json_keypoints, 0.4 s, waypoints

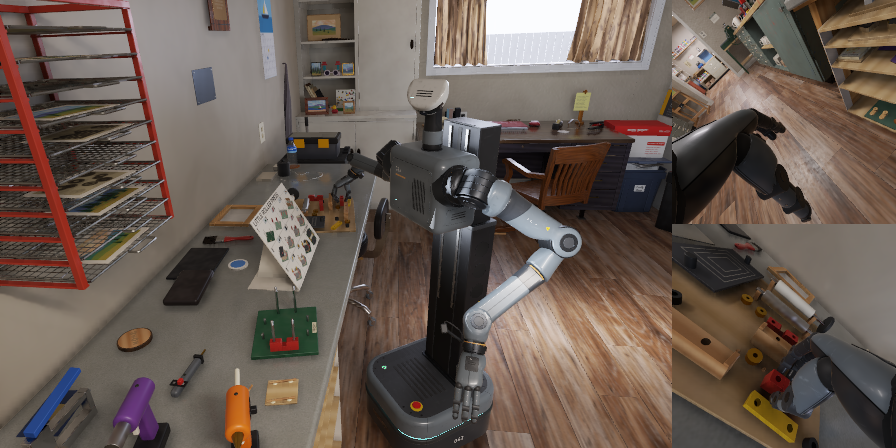R 2 -784 784, 2 -1 -100, 90 -44 2, 26, tips 17 26 124, 25 68 124, 6 68 124, -15 69 121. L 239 435 634, 0 0 -100, -71 -70 0, 96, tips 17 13 122, 29 -106 123, 6 -107 125, -18 -107 121. Base. Camera 902 1078 1568, -38 -83 -41, -90 43 -4
{"right": {"points": [-0.2, -782.4, 904.4, -18.2, -773.9, 783.9, 22.6, -794.0, 785.0], "thumb": [17.1, 26.0, 123.6], "index": [25.4, 67.8, 124.2], "middle": [5.6, 68.4, 124.1], "ring": [-14.5, 68.6, 121.2]}, "left": {"points": [239.6, 435.7, 754.0, 198.2, 394.4, 634.2, 280.7, 475.9, 633.7], "thumb": [16.9, 12.7, 121.9], "index": [29.1, -106.0, 123.5], "middle": [5.6, -106.9, 124.6], "ring": [-18.0, -107.0, 121.0]}, "base": [0.0, 0.0, 0.000]}

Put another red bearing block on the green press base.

{"right": {"points": [0.0, -783.5, 904.3, -14.5, -775.8, 784.0, 19.0, -792.3, 784.7], "thumb": [17.1, 31.0, 123.6], "index": [25.4, 64.8, 125.2], "middle": [5.6, 62.8, 124.9], "ring": [-14.5, 62.6, 121.2]}, "left": {"points": [239.9, 435.9, 753.9, 197.9, 395.1, 634.2, 281.4, 475.7, 633.7]}}
